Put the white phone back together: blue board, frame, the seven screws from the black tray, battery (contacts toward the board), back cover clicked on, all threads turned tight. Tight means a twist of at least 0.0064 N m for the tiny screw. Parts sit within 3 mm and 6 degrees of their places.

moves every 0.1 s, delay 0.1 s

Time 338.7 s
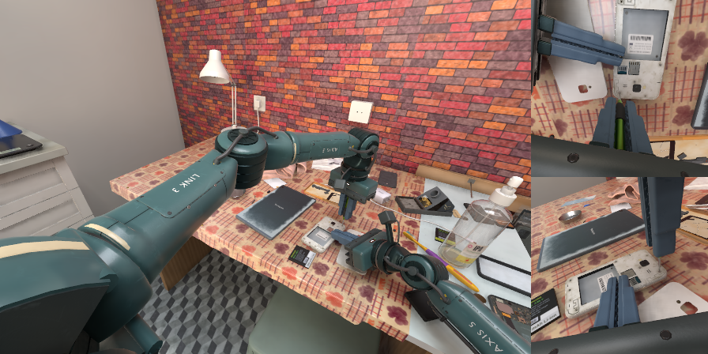C530 R549609362452534580586500551001e596590245 L557603371501600500442500581011e491541336 E535530

R500503501
hold
hold
R500501500
R500499500
R501499500500500499500
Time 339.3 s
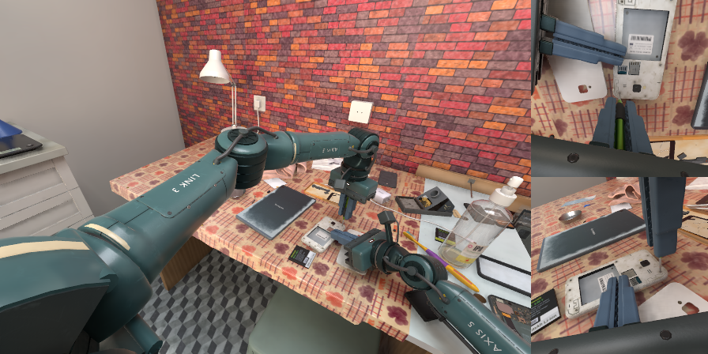C530 R549609362452535580586500551001e596590245 L557603371501600500442500581011e491541336 E535530

R501499500
R500501500
R500503500
R500503501
R499502502
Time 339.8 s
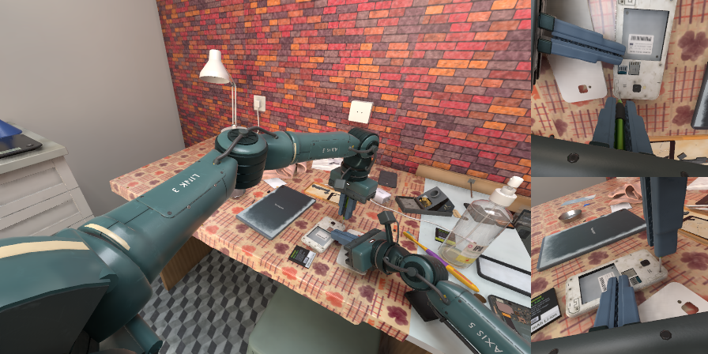C530 R549609361452535581586500551001e596589245 L557603371501600500442500581011e491541336 E535530

hold
R499502502
R500502501
hold
R501502500
hold
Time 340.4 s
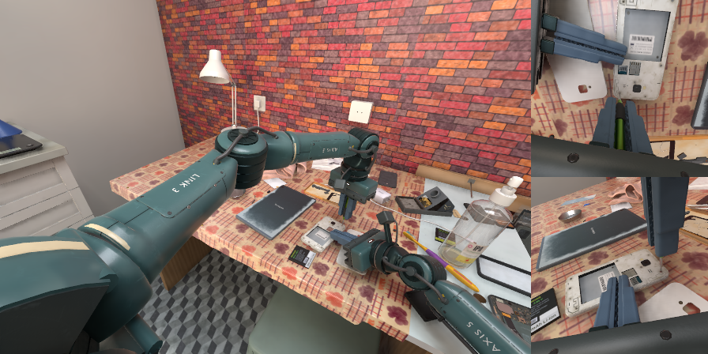C530 R548609362452534581586500551001e595590245 L557603371501600500442500582011e491541336 E535530

hold
R500502501499500500511
hold
hold
R500502500500500500500
hold
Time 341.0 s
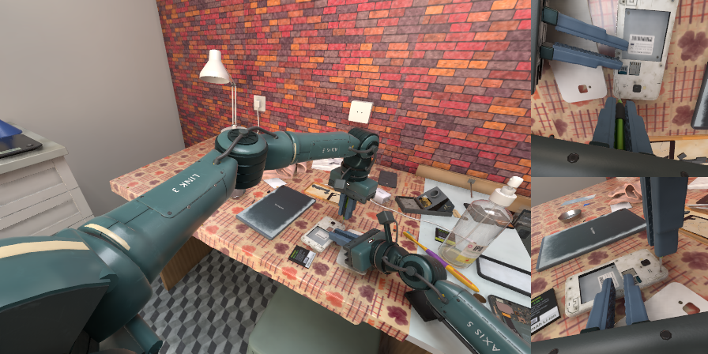C530 R548609362452535580586500551012e595590245 L557603371501600500442500581011e491541336 E535530

hold
hold
R505496493 L499500500
R511490485499499500506 L499494499
R517485476500498498500 L499491499
R519486472501498496500 L499490499500497500500
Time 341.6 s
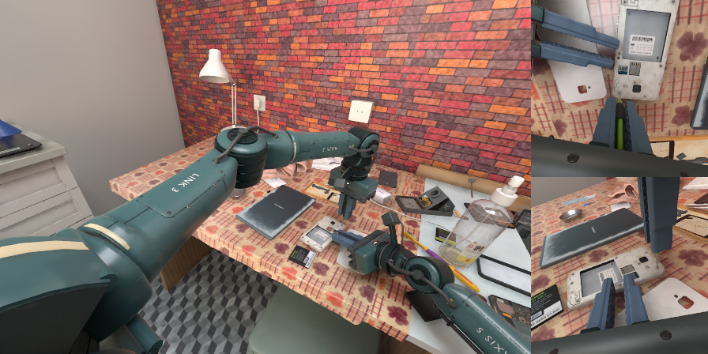C530 R551606357451535580585500552018e601589240 L557602370500600500442500582011e490540336 E535530

R516492478501496490500 L498494499500480500500
R510498487502494485500 L498496498500461500500
R506499493502492482500 L498499498500449500500
R506501493501492482500 L498500497499445499500
R507500494501492482500 L497500496499445499500e494493502
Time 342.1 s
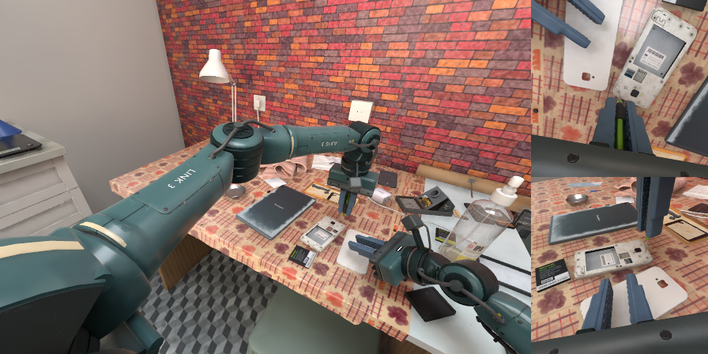C530 R558604348453544577578479559018e608583235 L556600369500600500407500538011e489538337 E535530

R506501493501491483500 L497500496500445500500
R507500494502490483500 L497500497500444500500
R507501494501490483500 L497500497499444500500
R507501493501490483500 L497500497499444499500
R507500493501489484500 L498500496500444500500
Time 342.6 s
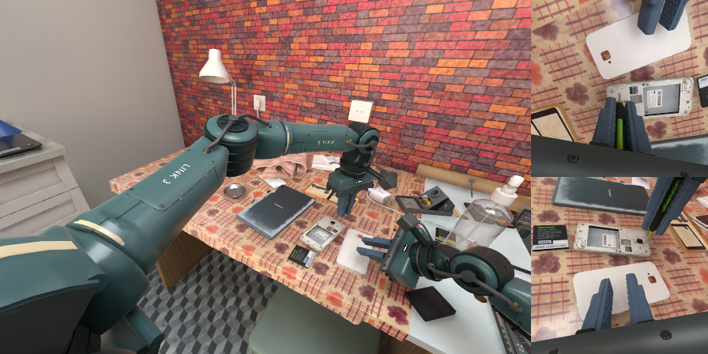C530 R561603345457557570557457570018e612576236 L554599368500600500418500442011e486535338 E535530

R507500493501489484500 L497500496500444500500
R507500494500489484500 L497500497500444500500
R507500493500488484500 L497500497499444499500
R507500493500488485500 L497500496499444499500e497493501
R507501493500488485500 L497500496500444500500e496490499
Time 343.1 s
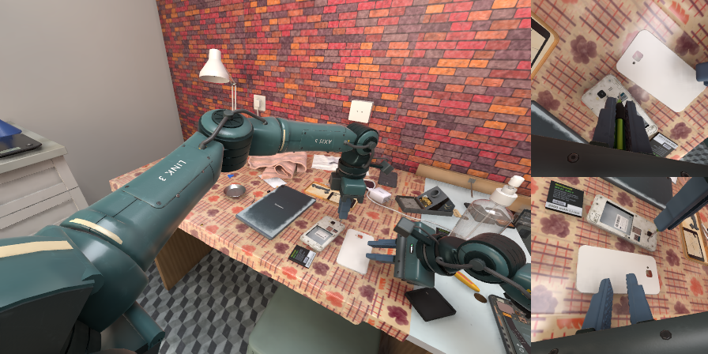C530 R565604341461568562526443578018e614569237 L553599366500600500504500400011e484532338 E535530

R507501493500487485500 L498500496500444500500e498491499
R508500493499487486500 L497501497499444500500
R508500493499486486500 L497500497499444500500
R507500493499486486500 L497500497500444500500
R507500493499486487500 L497500496500444500500
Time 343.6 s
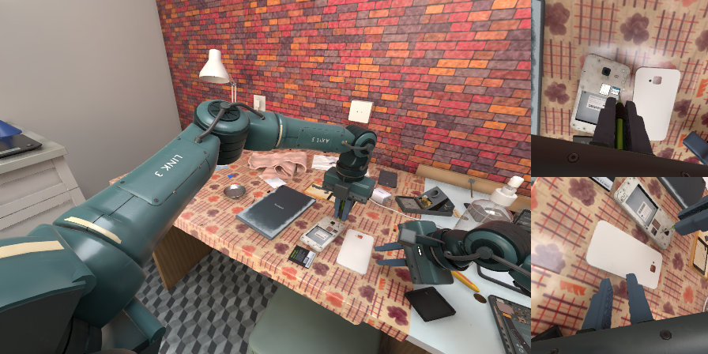C530 R568604338466577554495441581018e615565238 L552600364500600500581500442011e483530338 E535530

R507500493498486487500 L497500496500444499500
R507500493498485487500 L497499497500444499500e499489498
R507499493498485488500 L497500497499444500500
R507500493498485488500 L498500497499444500500
R507500493498484488500 L498500496499444500500
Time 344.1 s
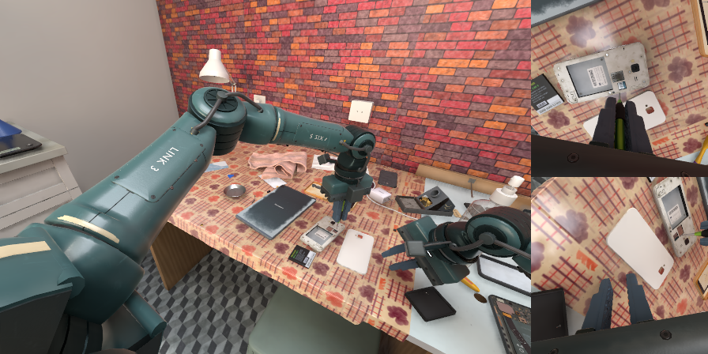C530 R572603334473586543458450575018e615559241 L550600362500600500588500547011e482524337 E535530

R507500493498484489500 L498500496500444500500
R508499493497484490500 L497500497500444500500
R508500493497484490500 L497501497499446499500
R507499493497483490500 L498502497500455499500
R507499492496483490500 L498503498500466500500
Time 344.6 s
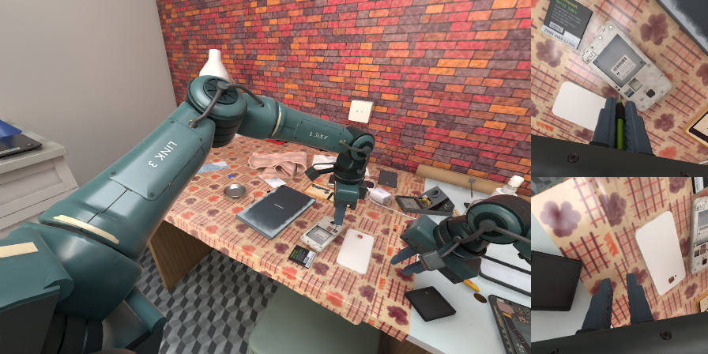C530 R576603330480593532429464560018e615554243 L548600360500600500510500599011e482520336 E535530

R507499493496483491500 L500502499500481500500
R508499493496483492500
R508500493496483492500
R507500492495483492500 L500500499500500500500
R507499493495483492500
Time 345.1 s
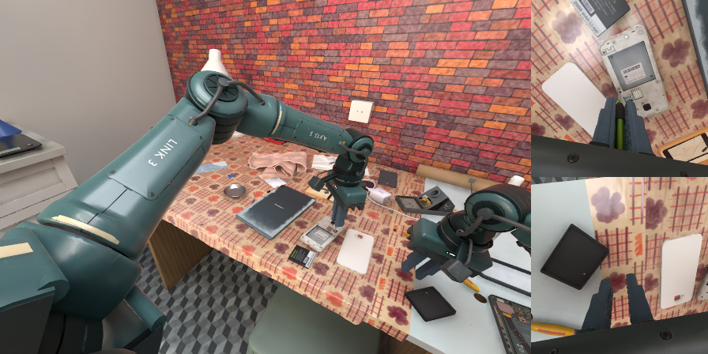C530 R580603326487597520409480537018e614551245 L548601360500600500486500599011e482520336 E535530

R507499493495482493500
R507500493495482494500
R506501494494482494500
R506501494494483494500
R506502494494483495500
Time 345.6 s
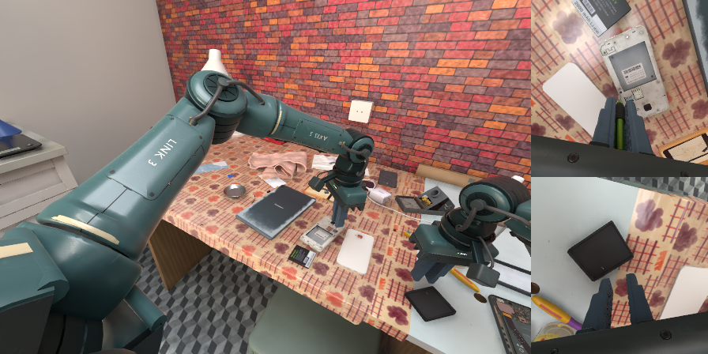C530 R583603323495600507400494506018e612548248 L548601360500600500486500599011e482520336 E535530

R506504494494483496500
R506506494494484496500
R505512495496490497500
R504517496499497499500
R502514497
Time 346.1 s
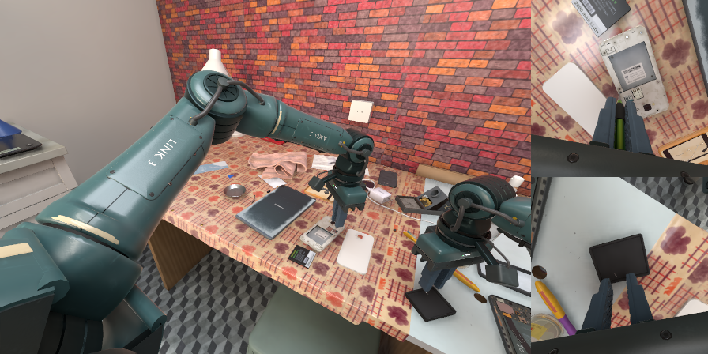C530 R586606320500600498402500483018e610548250 L548601360500600500486500599011e482520336 E535530

hold
hold
hold
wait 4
R502500500500499500490 L498502500
R504501499501498500500 L497504500
